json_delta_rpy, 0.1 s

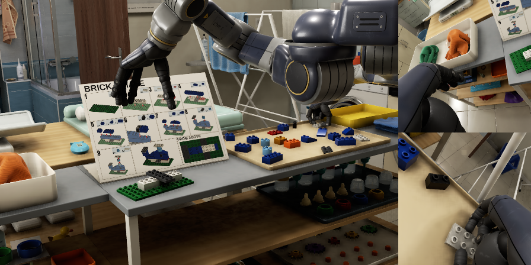R 454 -719 3, -3 1 -100, 96 -27 -3, 15, tips 17 25 107, 17 67 108, 7 44 66, -9 40 59, -21 40 53. L 400 332 292, 0 0 -100, -100 0 0, 96, tips 15 12 123, 21 -106 124, 4 -106 125, -13 -107 122, -28 -104 102. Base. Camera -284 1100 487, 57 -78 -25, -81 -58 -3

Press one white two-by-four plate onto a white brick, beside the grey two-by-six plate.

{"right": {"position": {"x": -0.1, "y": -0.1, "z": 3.5}, "grip": 0.01}}
